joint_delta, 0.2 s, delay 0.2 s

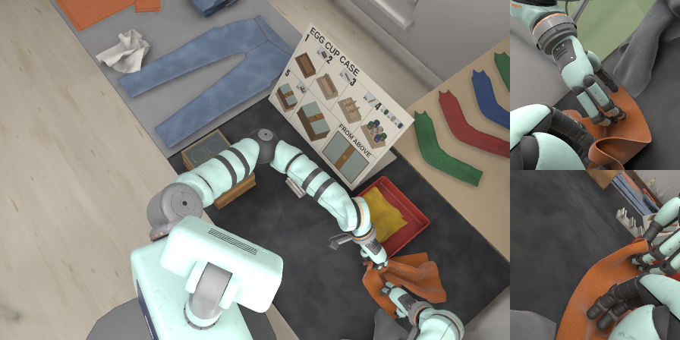R joints 46 31 -16 90 108 -109 -21, 521 -137 18, 0 3 -100, -1 100 3, 46, tips 12 10 104, 18 69 105, 3 69 105. L joints 75 40 -63 100 83 -63 27, 515 -21 61, 1 -3 -100, -44 90 -3, 1, tips 13 -36 102, 18 -49 104, 3 -51 104. Torso joints 170. Base. Camera 117 -147 1228, 19 39 -90, 90 -43 0

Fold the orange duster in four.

R497495500493493504490499t500500500i499501500m500500500 L500500500500500500500499t502490496i500508497m500503499 B500500500
